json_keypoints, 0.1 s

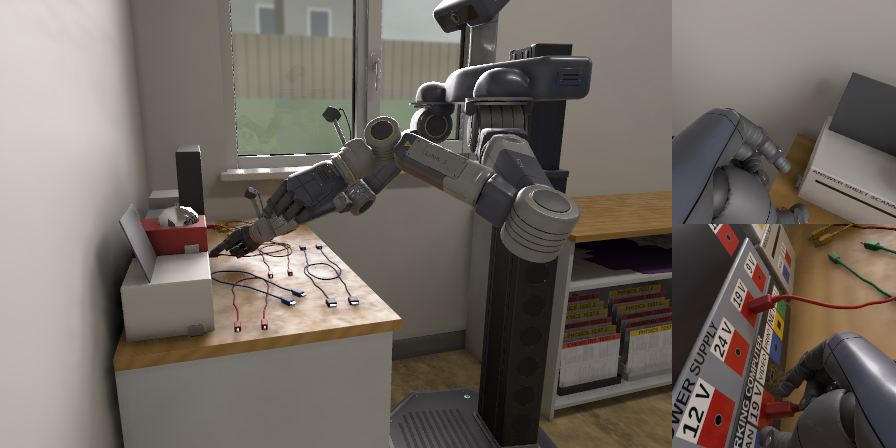R 707 -129 807, 87 8 -48, 1 -99 -15, 17, tips 15 24 124, 15 69 125, 6 43 73, -10 40 65, -22 39 57. L 529 269 996, 56 -47 -69, -65 -76 -1, 18, tips 15 -24 124, 16 -70 125, 6 -43 75, -10 -40 66, -22 -39 60. Base. Camera 519 1120 1175, -11 -97 -23, -99 12 0
{"right": {"points": [602.2, -139.0, 865.3, 706.6, -110.7, 810.2, 707.0, -147.3, 804.6], "thumb": [15.4, 24.4, 124.1], "index": [15.3, 69.5, 125.0], "middle": [6.0, 43.4, 72.8], "ring": [-10.0, 40.1, 65.0], "little": [-21.9, 39.3, 56.6]}, "left": {"points": [461.7, 324.9, 1078.7, 516.3, 254.2, 996.3, 541.0, 283.2, 996.5], "thumb": [15.1, -23.6, 124.0], "index": [15.5, -70.0, 125.0], "middle": [6.2, -43.4, 74.6], "ring": [-10.0, -40.0, 66.3], "little": [-21.6, -39.0, 59.9]}, "base": [0.0, 0.0, 0.000]}

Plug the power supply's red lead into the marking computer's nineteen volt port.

{"right": {"points": [581.2, -145.0, 883.4, 683.2, -110.2, 827.2, 685.8, -149.0, 821.6], "thumb": [15.3, 23.3, 124.1], "index": [15.2, 70.3, 125.0], "middle": [5.8, 43.6, 73.5], "ring": [-10.0, 40.4, 67.1], "little": [-21.0, 39.4, 58.2]}, "left": {"points": [461.2, 324.7, 1079.0, 515.7, 254.0, 996.5, 540.5, 283.2, 996.9], "thumb": [15.2, -23.4, 124.0], "index": [15.3, -70.1, 125.0], "middle": [6.2, -43.4, 74.7], "ring": [-10.2, -39.9, 65.7], "little": [-21.4, -39.0, 60.0]}, "base": [-0.1, 0.0, 0.000]}
